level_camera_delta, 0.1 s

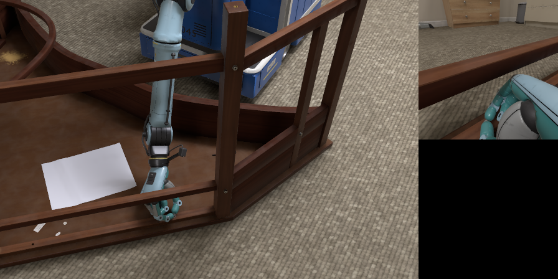R -86 1245 856, 46 83 -32, -57 0 -82, 0, tips 21 43 129, 22 65 131, 7 52 88, -12 48 79, -26 46 71. Camera 1287, 2 72 69, 100 -2 0

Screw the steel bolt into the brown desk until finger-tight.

R501500500500505500500t501510495i502493495m500500497r500500496l501501497
